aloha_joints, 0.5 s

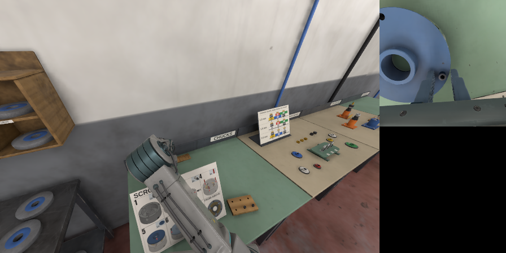R joints -53 50 -41 95 41 51 167, 559 236 90, 0 0 -100, 15 -99 0, 26. Torso joints 600. Base. Camera 13 144 773, 85 -6 -53, -7 -100 0
[-0.927, 0.880, -0.721, 1.650, 0.714, 0.892, 2.908, 0.23, 0.600, 0.000, 0.000, 0.000]

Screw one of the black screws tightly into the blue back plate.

[-0.886, 0.836, -0.655, 1.645, 0.627, 0.880, 2.623, 0.23, 0.600, 0.000, 0.000, 0.000]
